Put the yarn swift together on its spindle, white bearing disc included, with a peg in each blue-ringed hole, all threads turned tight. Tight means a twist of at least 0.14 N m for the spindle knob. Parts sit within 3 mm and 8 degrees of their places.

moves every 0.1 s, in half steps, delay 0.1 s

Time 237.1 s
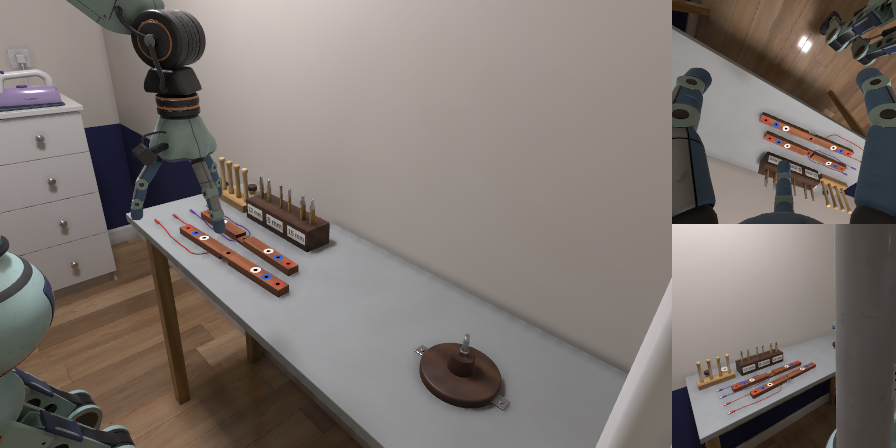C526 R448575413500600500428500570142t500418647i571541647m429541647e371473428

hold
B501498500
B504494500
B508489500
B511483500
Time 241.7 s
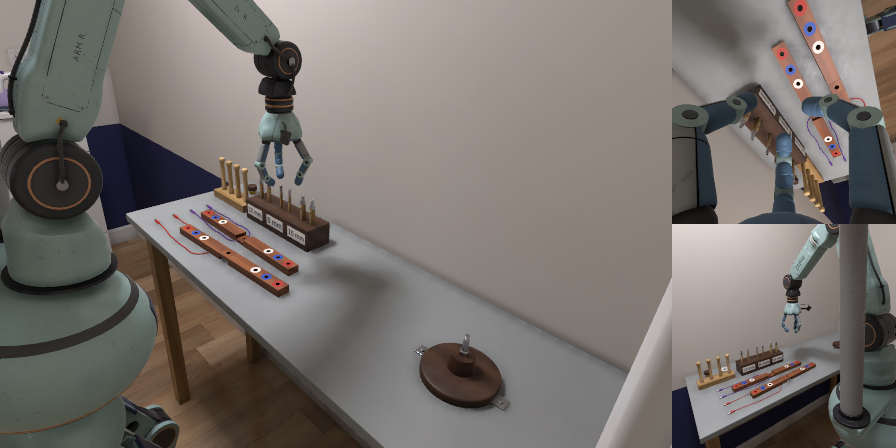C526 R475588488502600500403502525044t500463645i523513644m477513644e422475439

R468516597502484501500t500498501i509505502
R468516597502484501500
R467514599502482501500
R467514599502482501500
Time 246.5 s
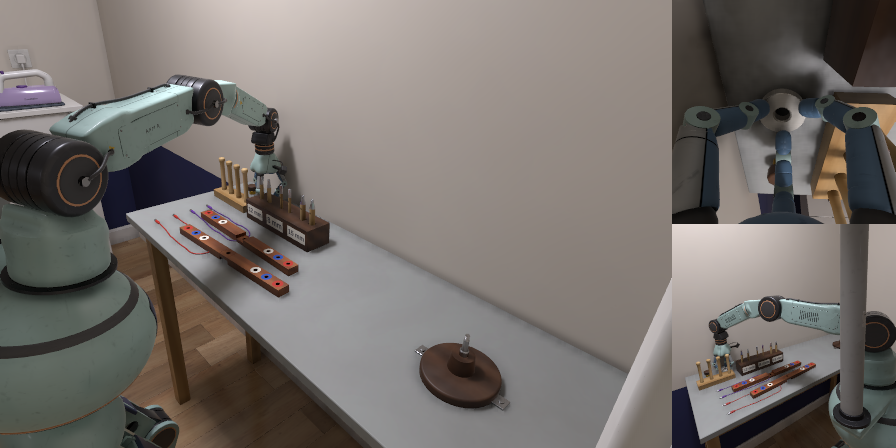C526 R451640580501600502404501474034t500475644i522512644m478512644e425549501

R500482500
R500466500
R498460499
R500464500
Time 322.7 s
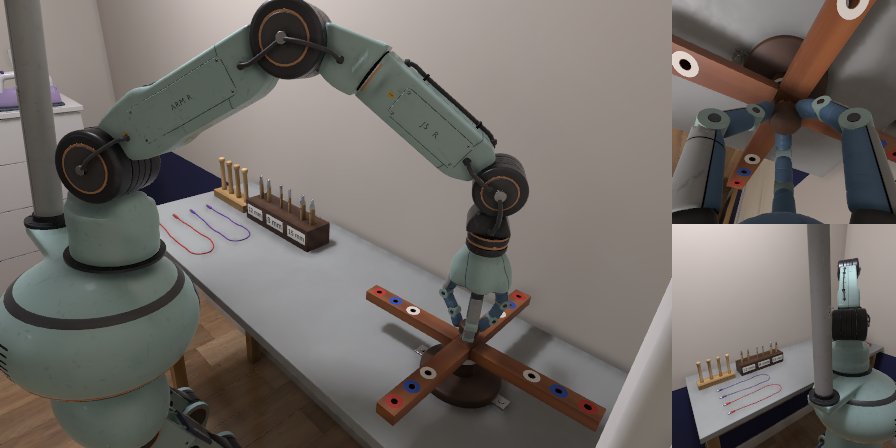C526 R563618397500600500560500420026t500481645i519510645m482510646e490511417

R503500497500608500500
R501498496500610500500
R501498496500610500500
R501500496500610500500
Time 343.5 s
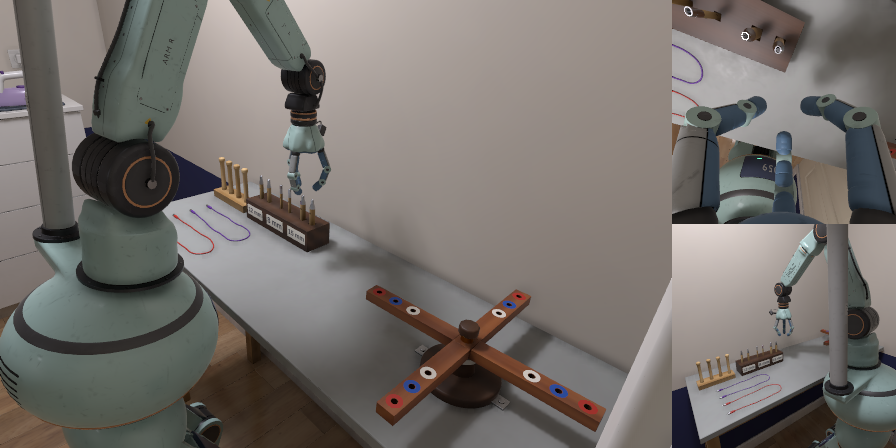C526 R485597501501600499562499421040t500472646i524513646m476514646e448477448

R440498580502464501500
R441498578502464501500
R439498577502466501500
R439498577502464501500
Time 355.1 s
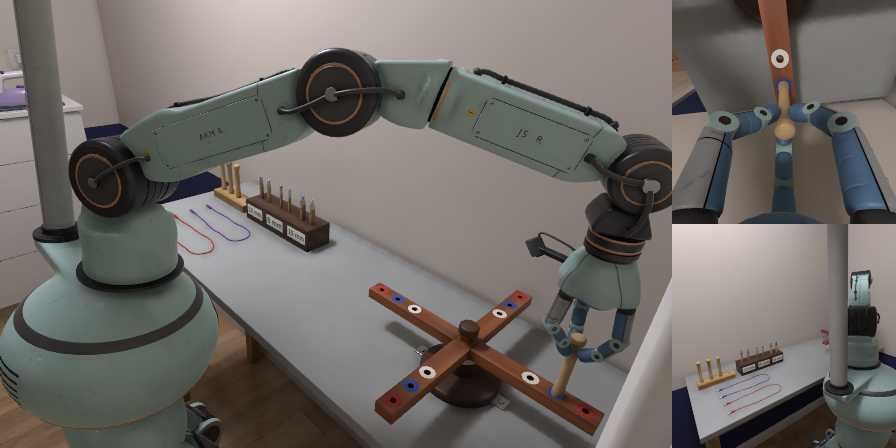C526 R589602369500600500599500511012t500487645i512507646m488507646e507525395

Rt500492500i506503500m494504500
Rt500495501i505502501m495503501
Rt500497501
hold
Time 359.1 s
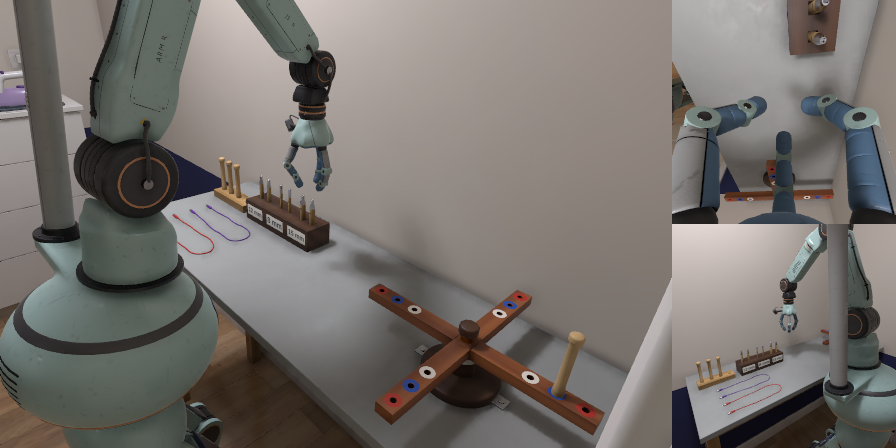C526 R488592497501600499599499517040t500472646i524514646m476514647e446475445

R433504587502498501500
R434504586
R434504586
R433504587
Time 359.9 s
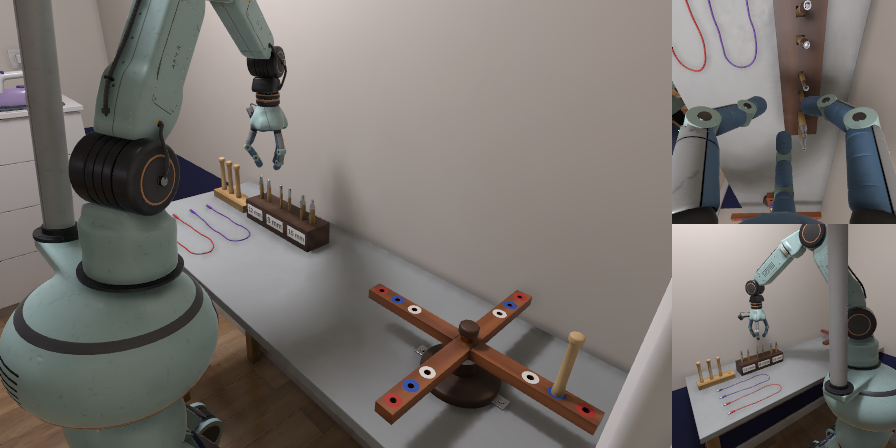C526 R458594535501600500598499518040t500472646i524514646m476514647e441484466

R434504586501498503500
R434504586
R432506585
R432510585
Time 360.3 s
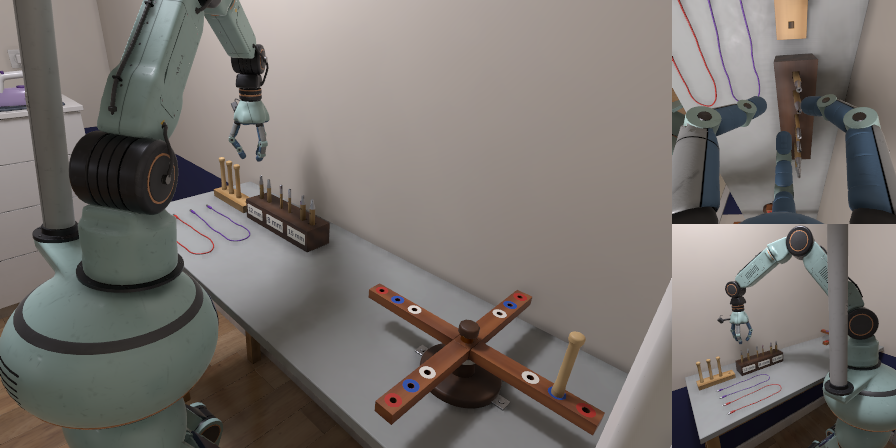C526 R446595552500600500598500519040t500472646i524514646m476514647e437491476

R435516582500498500500
R441522578
R458530557
R473534535
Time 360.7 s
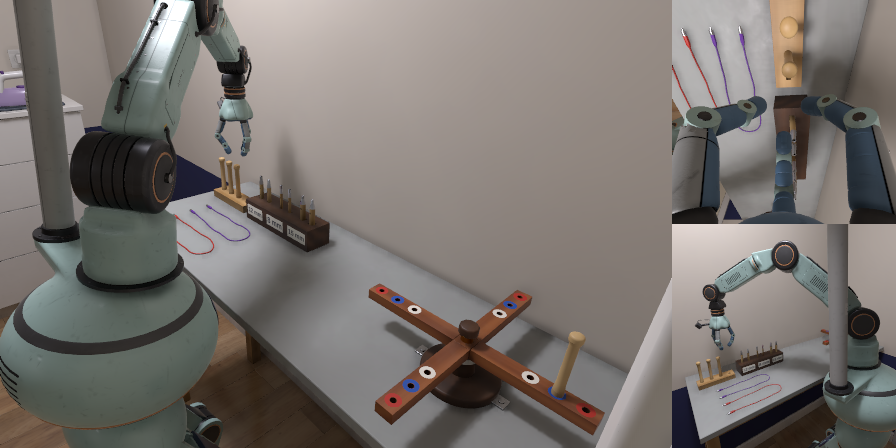C526 R430599572500600499598500520040t500472646i524514646m476514647e430507491

R489520513
R497506503
hold
hold
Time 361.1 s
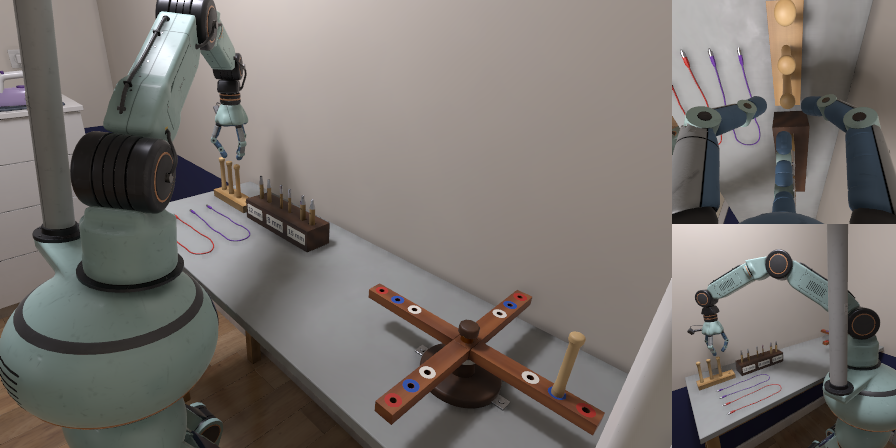C526 R428603574500600499598500520040t500472646i524514646m476514647e429509493

R506520502t500503499i497498499m504498499
R509540504t500512496i485491494m515491494
R507552503t500504499i495497498m505497498
R504550501t500511496i486492493m514492493
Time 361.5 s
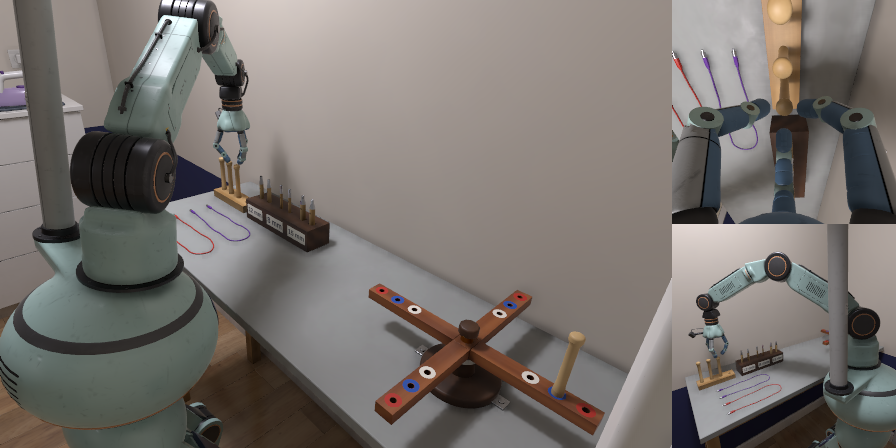C526 R429610575500600499598500520021t500480644i515509643m485509643e429512495

R503540499t500504502i498499503m502499503
R501530498t500506503i496498504m504498504
R500518500t500501500i498499500m503498500
Rt500519490i477487484m523487484
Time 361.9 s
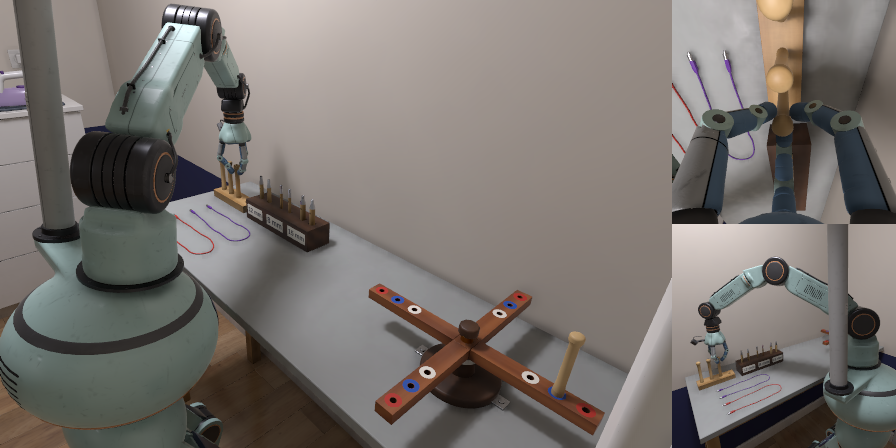C526 R429617575500600499598500520013t500484646i512507646m488507646e430515497

Rt500531480i465480468m535480468
Rt500530480i466480469m534481469
Rt500529481i467480471
Ri467480470m533480469
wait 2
R500494500
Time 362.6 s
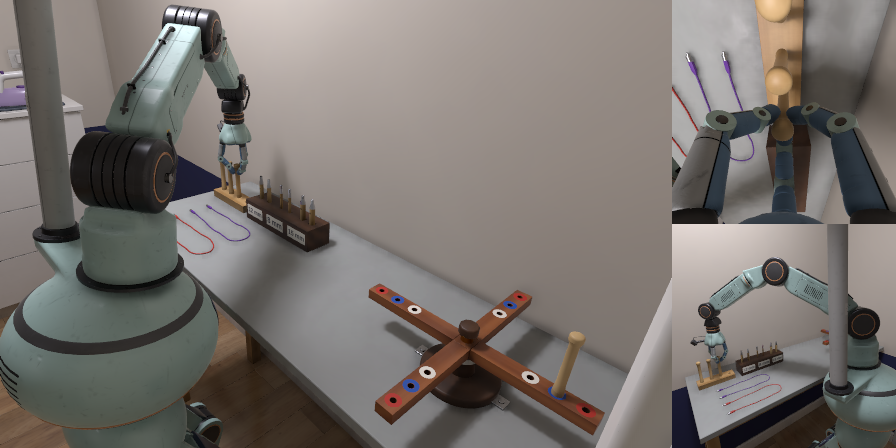C526 R429617575500600500598500520007t500487644i509506644m491506644e430515497

R500488500
R500478500
R500470500
R500466500
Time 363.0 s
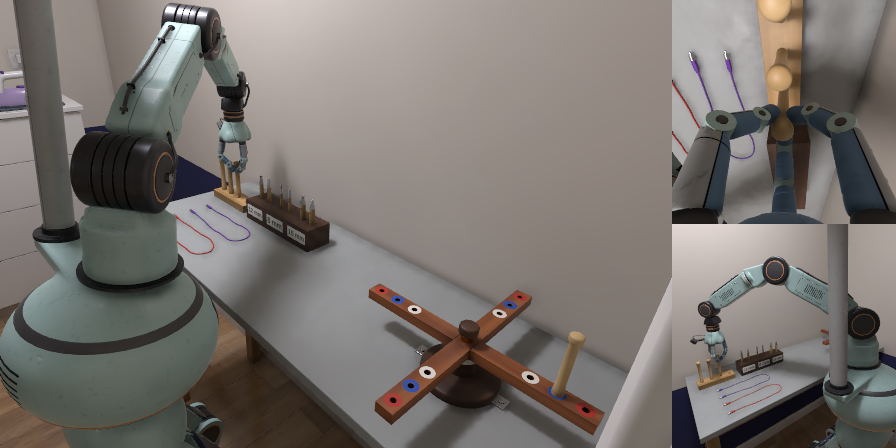C526 R429613575500600500598500520007t500487644i509506644m491506644e430513496

R500468500
R500482500
R500494500
hold
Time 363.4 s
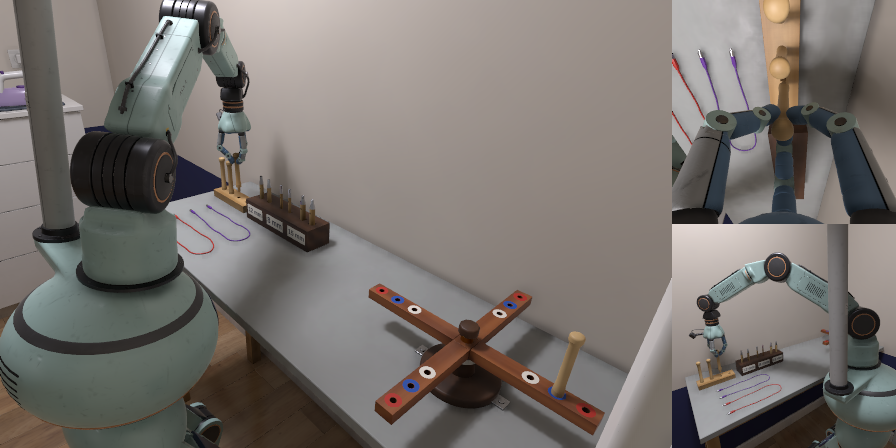C526 R429608575500600500598500520007t500487644i509506644m491506644e430511495

hold
R501474498
R503444493
R508422480
R516412465
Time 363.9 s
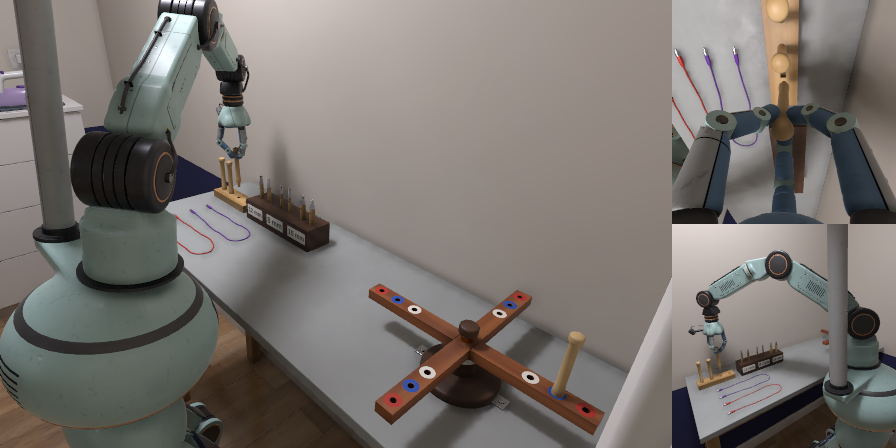C526 R430600574500600500598500520007t500487644i509506644m491506644e430506491

R528418445
R540434427
R547456415
R549474410i468479469
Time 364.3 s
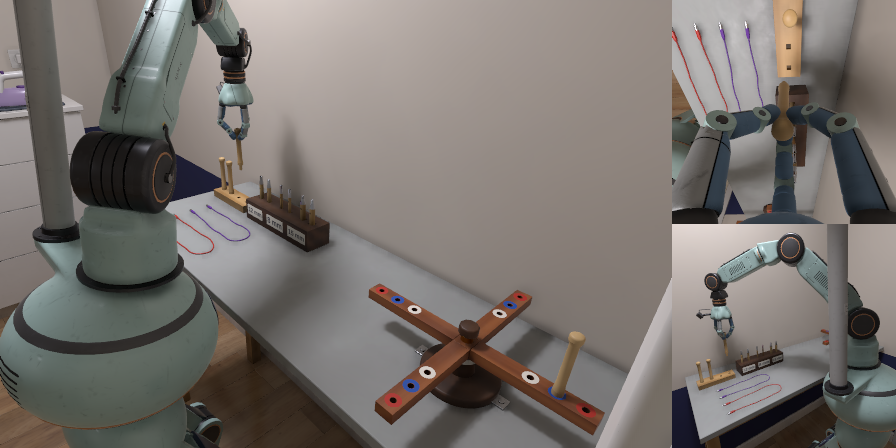C526 R437583561500600500598500520007t500487644i509506644m491506644e434490476

R551486404
R551496404
R551502404
R551502404
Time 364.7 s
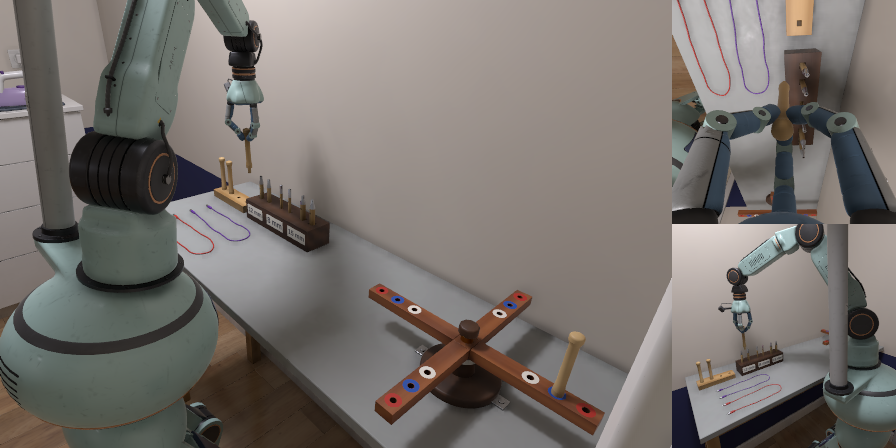C526 R448581540500600500598500520007t500487644i509506644m491505644e437480460

R549502403
R549502403
R551502404
R551502404
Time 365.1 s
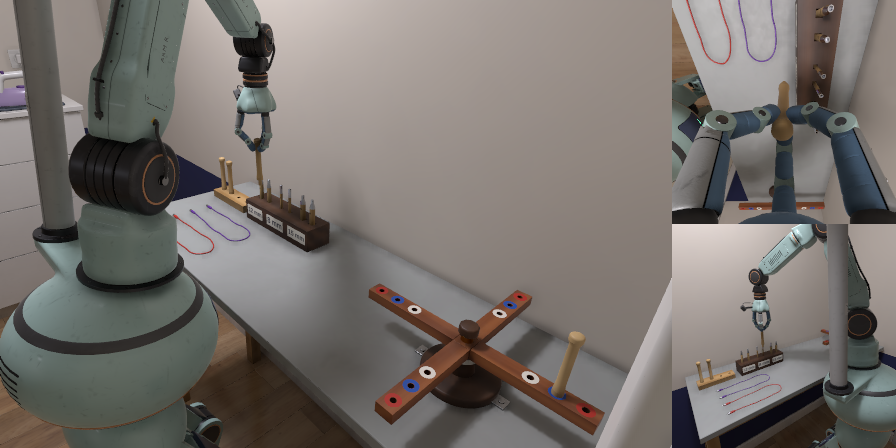C526 R457582521500600500598500520007t500487644i509506644m491505644e438475448

R550502406
R551502404
R551502404
R551502404
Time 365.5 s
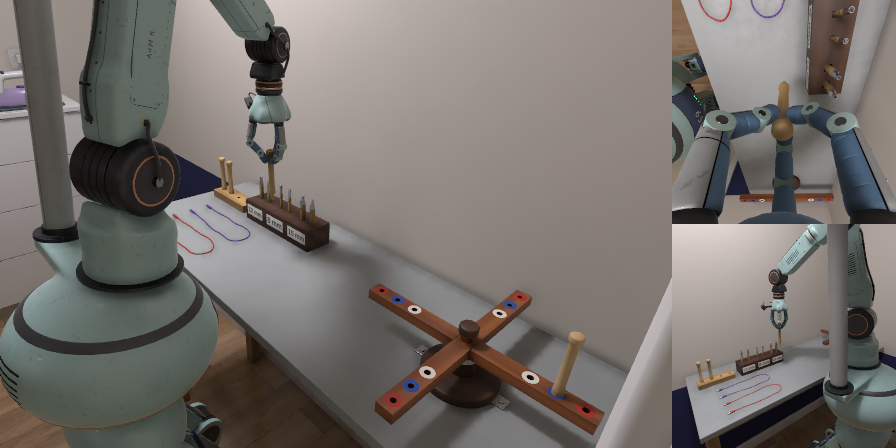C526 R469582500500600500598500520007t500487644i509506644m491505644e437471435

R550502406
R550502406
R553502405
R553502405
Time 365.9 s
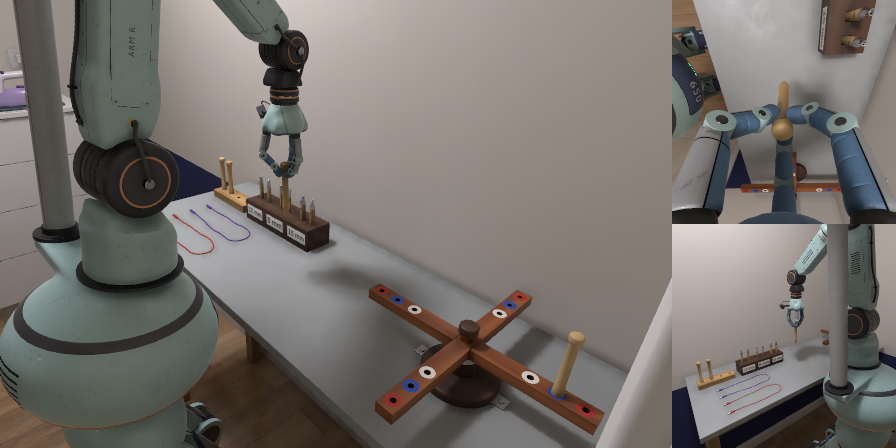C526 R481583476500600500598500520007t500487644i509506644m491505644e432468424

R553502405
R553502405
R553502405
R554502403
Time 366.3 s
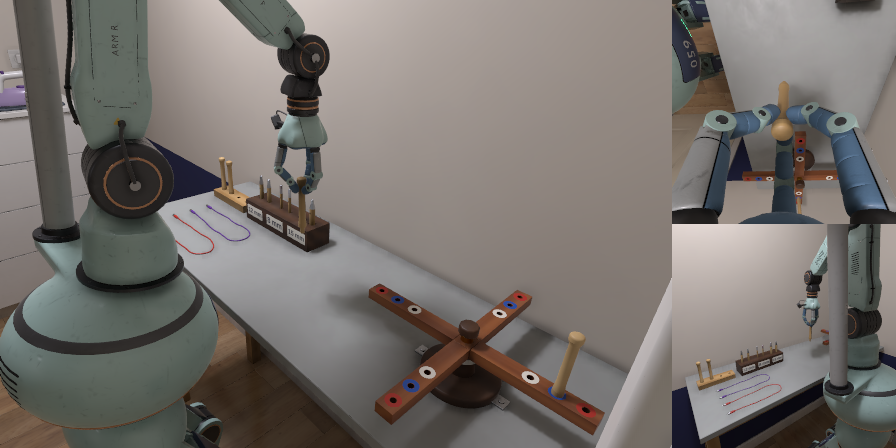C526 R492583455500600500598500520007t500487644i509506644m491505644e430468423

R553502405500500500500
R555502404t500529480m533480470
R555502404
R555502404
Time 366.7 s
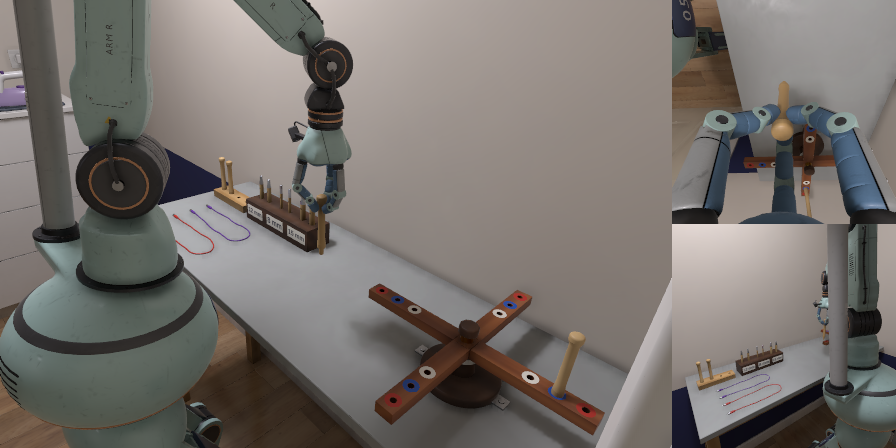C526 R503584434499600501598500520007t500487644i509506644m491505644e435469424

R555502405497500497500
R553502405
R554502403
R555504404
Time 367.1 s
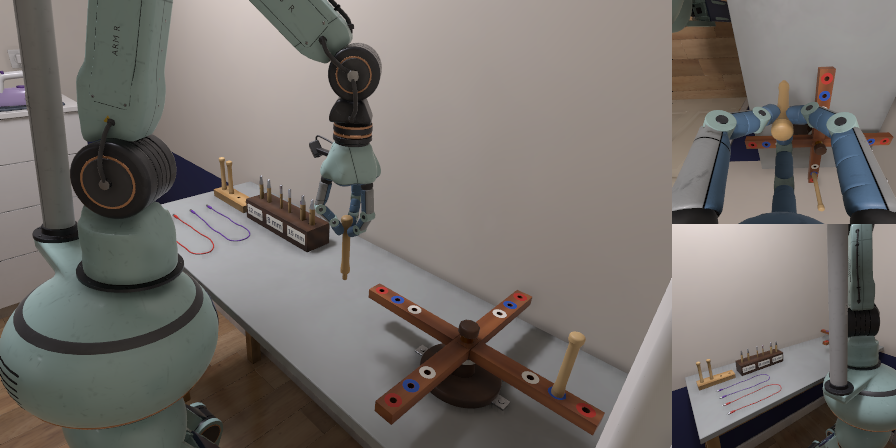C526 R513584415500600501598500520007t500487644i509506644m491505644e443470423

R555504404
R555504404
R554506403
R553512405
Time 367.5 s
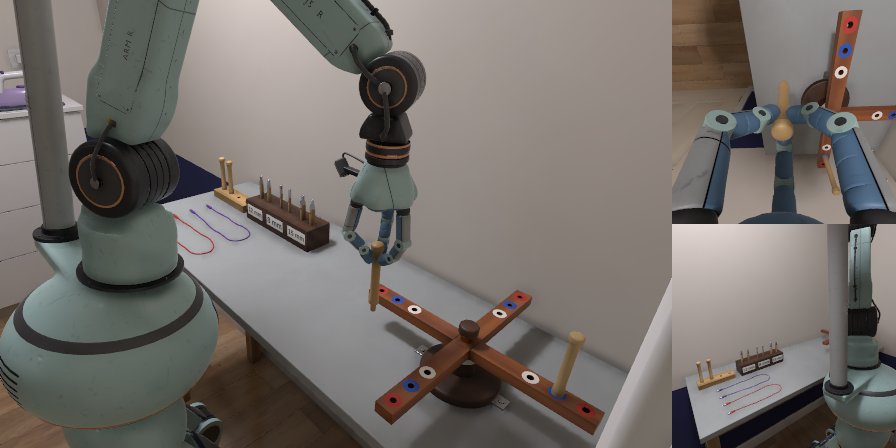C526 R525585391500600501598500520007t500487644i509506644m491505644e459474415

R551522410
R545530423
R530538452
R513538479
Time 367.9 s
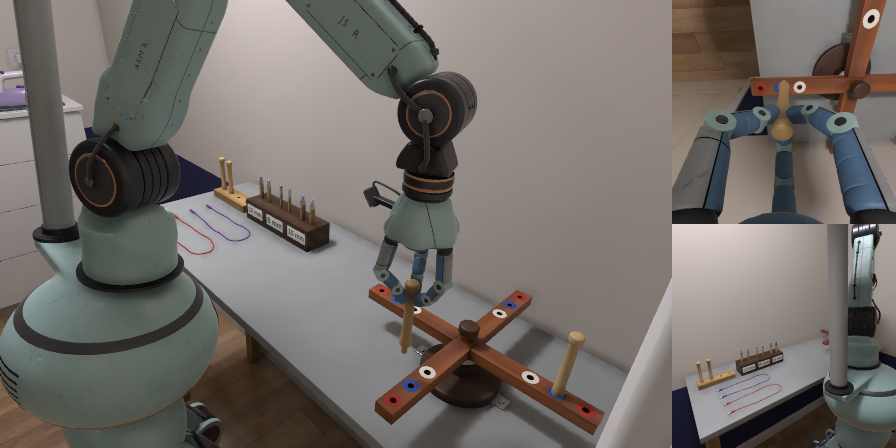C526 R535590373500600500598500520007t500487644i509506644m491505644e470481406

R503524497
hold
hold
hold
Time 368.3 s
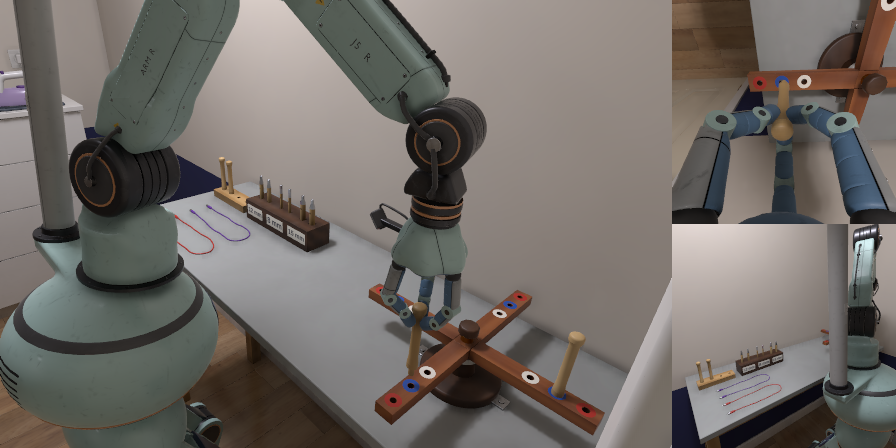C526 R536594372500600500598500520007t500487644i509506644m491505644e472482405

R502510494
R503520488
R502524490
R501524496
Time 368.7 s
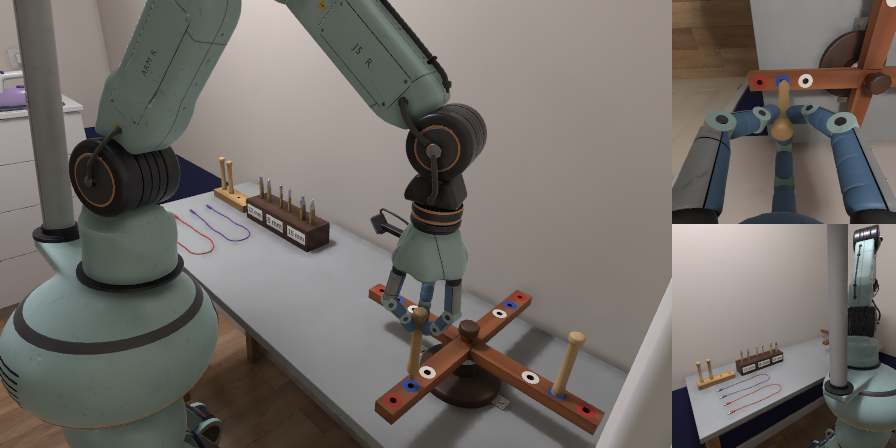C526 R536596371500600500598500520007t500487644i509506644m491505644e473483404

R501524498
R500522500
R500514500
R500506500
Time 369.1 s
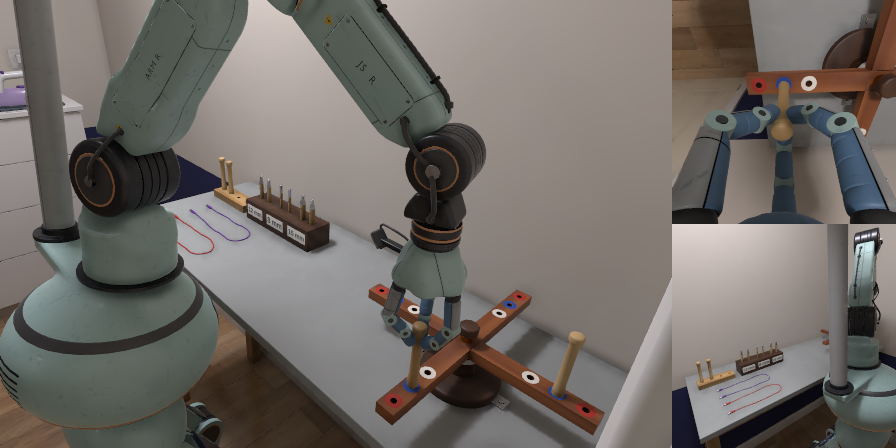C526 R536602370500600500598500520007t500487644i509506644m491505644e476485403

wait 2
Rt500523486i474483479m526484479
Rt500508496i490494494m510494494
Rt500499500i501500500m499500500
Rt500497500i502501500m498501500
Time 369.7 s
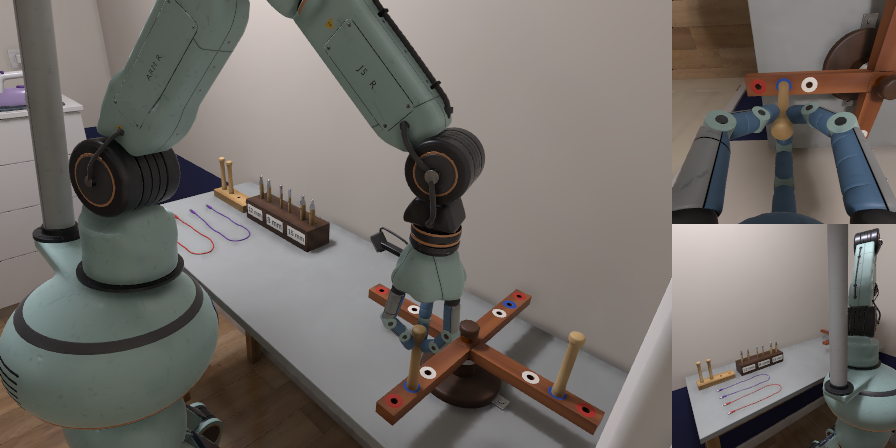C526 R536602370500600500598500520008t500486645i510506644m491506645e476485403

Rt500497500i503502500m497502500
hold
hold
Rt500499500i503502501m496502501
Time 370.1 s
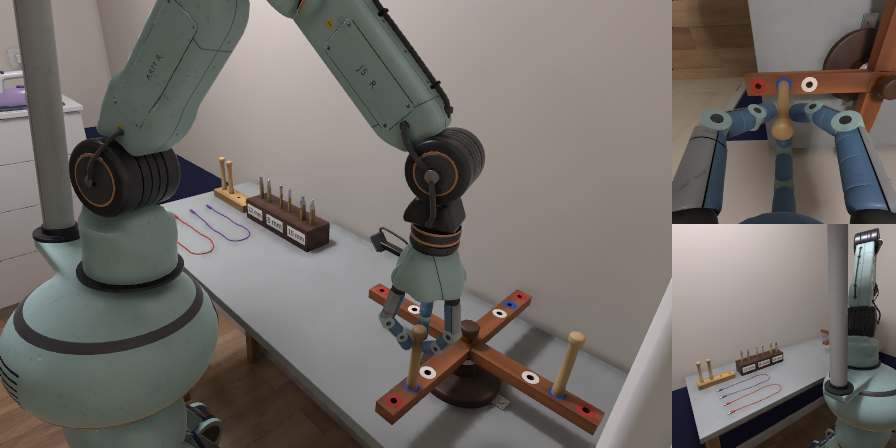C526 R536602370500600500598500520015t500483645i513508644m487507645e476485403

Rt500497501i504502501m495503501
Ri504502501
Rt500497501i504502501m497502501
Rm498501501
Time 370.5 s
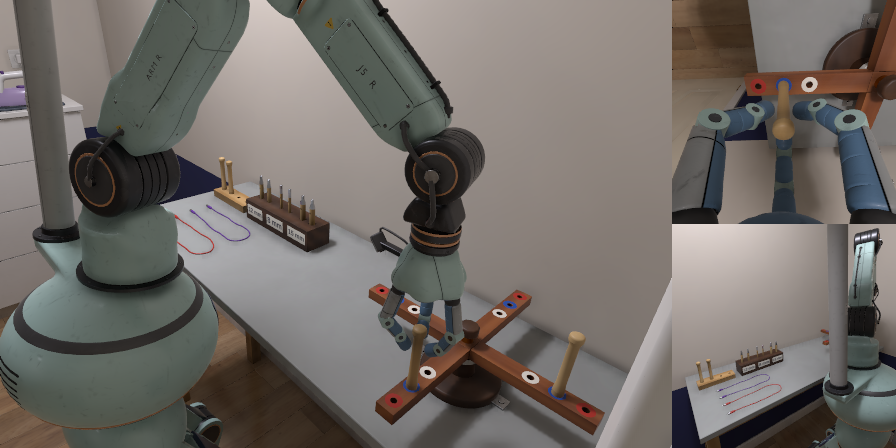C526 R536602370500600500598500520025t500480646i517510646m483510646e476485403

Ri502501501
R500496500t500493500i506503501m494503500
R500478500m494503500
R499458504i505503500m495503500
R491444518
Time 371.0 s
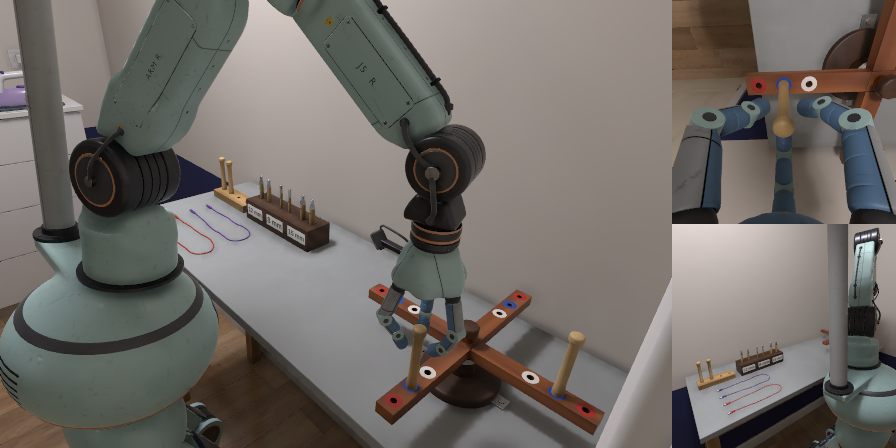C526 R536600370500600500598500520035t500474646i522513647m479512646e475484403

R483442536
R470456564
R462478586
R457492597
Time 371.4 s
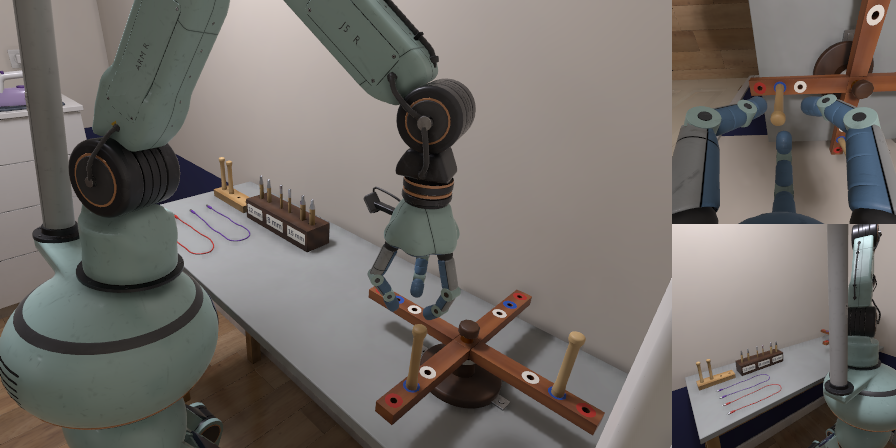C526 R532589379501600499598499520040t500472646i524514646m476514646e466478410

R457498597
R455502596
R455504596
R455504596
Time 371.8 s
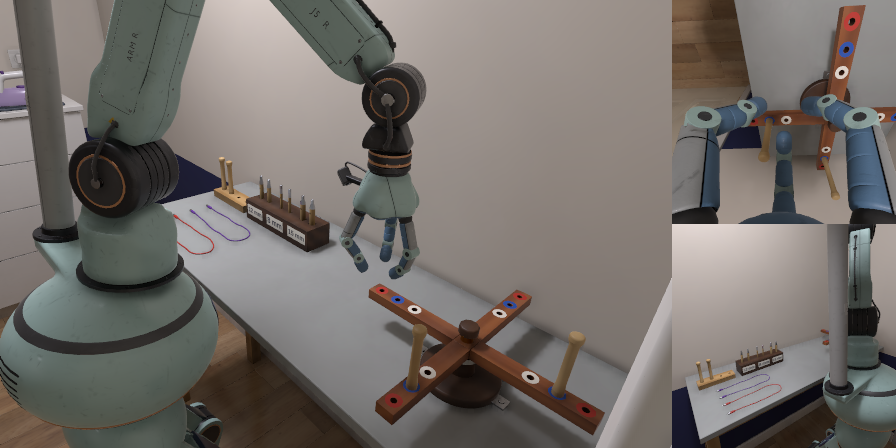C526 R522588403501600499598499520040t500472646i524514646m476514646e452472421

R455504596
R456504594
R455504596
R455504596
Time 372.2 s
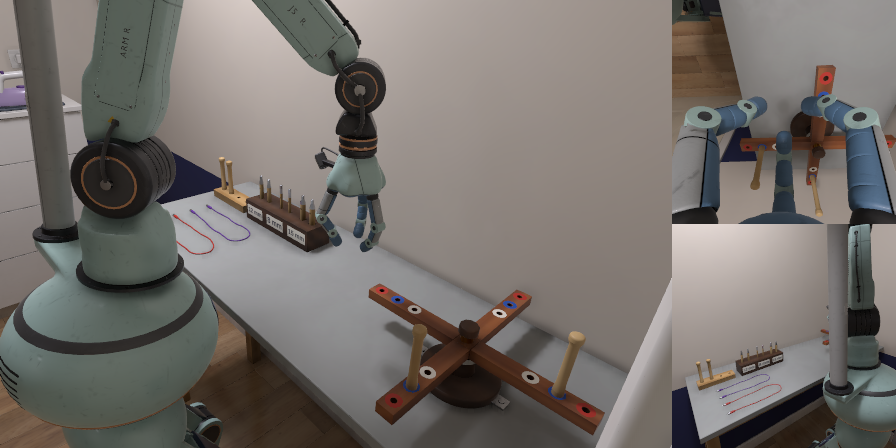C526 R512589424501600499598499520040t500472646i524514646m476514646e443470425

R454504596
R452504595
R452504595
R453504597
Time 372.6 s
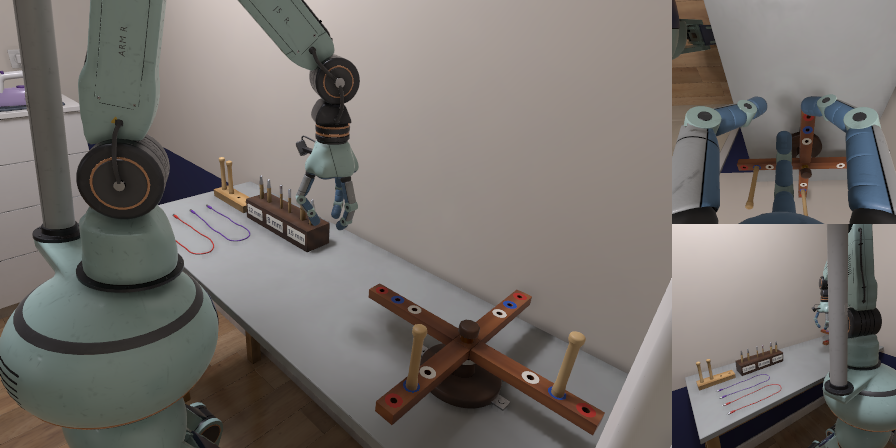C526 R503590442501600499598499520040t500472646i524514646m476514646e439469426

R454504596
R452504595
R451504597
R451504597
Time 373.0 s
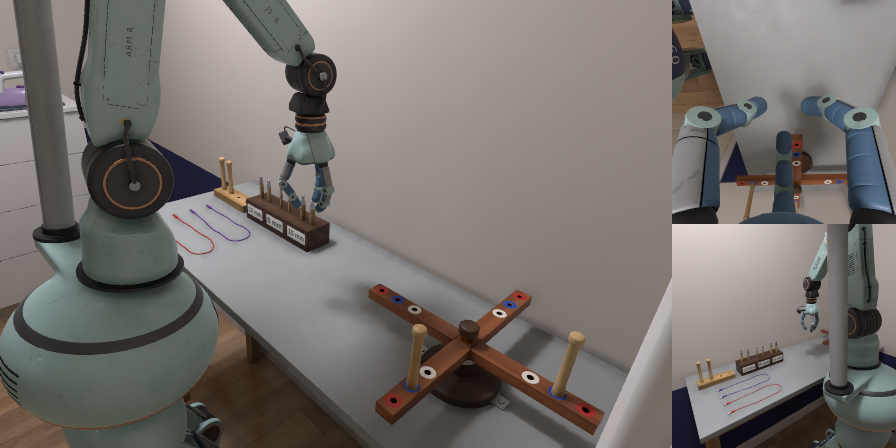C526 R491591466501600499598499520040t500472646i524514646m476514646e438470429

R450504594
R450504594
R449504596
R449504596
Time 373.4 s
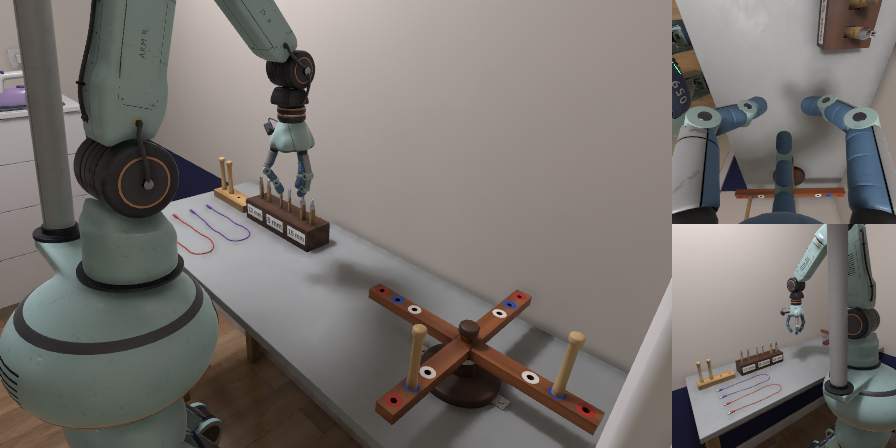C526 R481592484501600499598499520040t500472646i524514646m476514646e439471434

R448504593501500503500
R447504595
R447504595
R447506595
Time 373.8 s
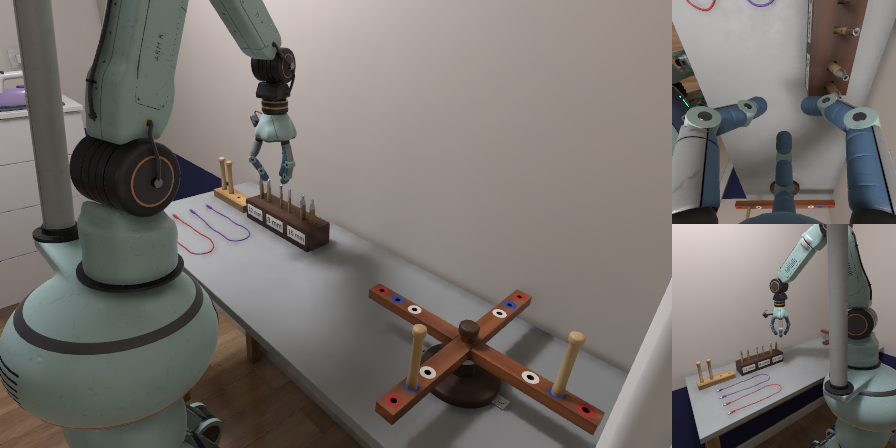C526 R468592507501600499598500520040t500472646i524514646m476514646e441475447

R445506595
R446504593
R446504593
R444504592
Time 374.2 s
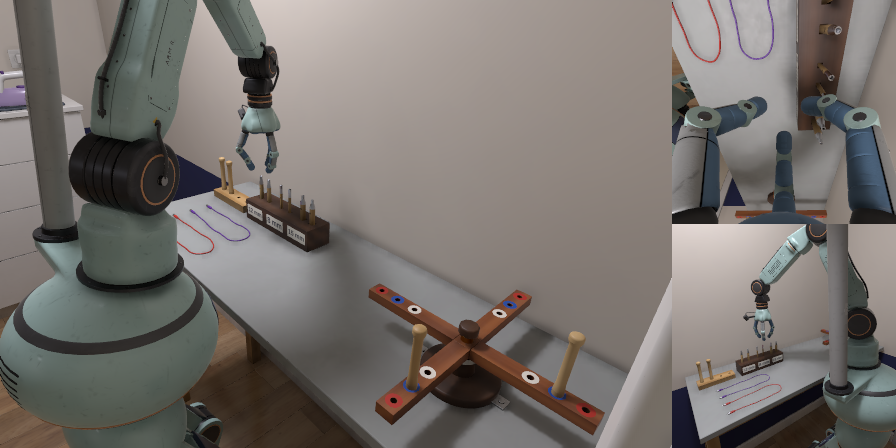C526 R456593527500600499598500520040t500472646i524514646m476514646e439480460

R444504592
R442504591
R443506589
R443504589
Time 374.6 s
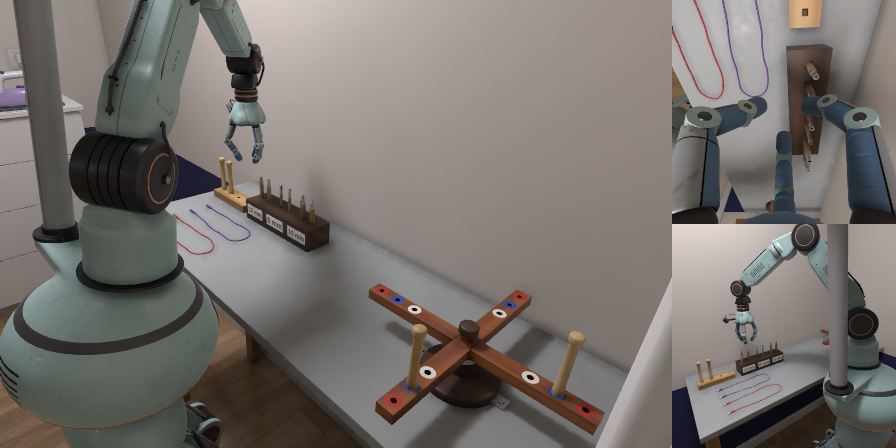C526 R445594545500600499598500520040t500472646i524514646m476514646e437487471

R443504589
R440506590
R441508589
R445514586
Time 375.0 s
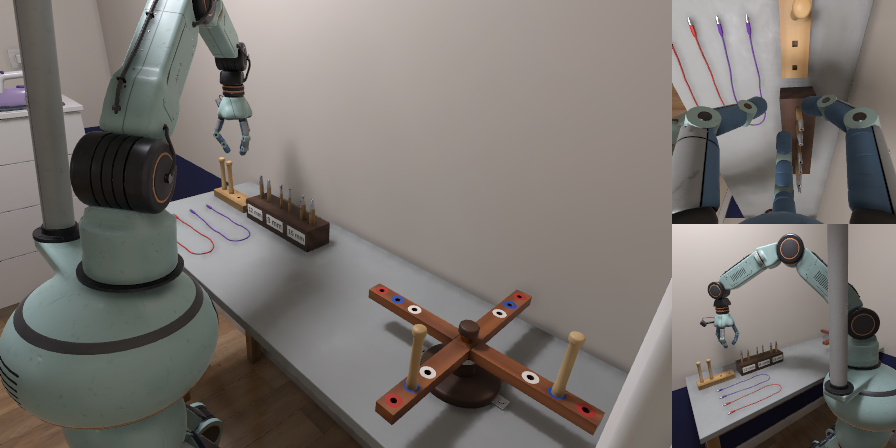C526 R430595567500600499598500520040t500472646i524514646m476514646e429502488

R449522581
R465532557
R479536532
R493522512
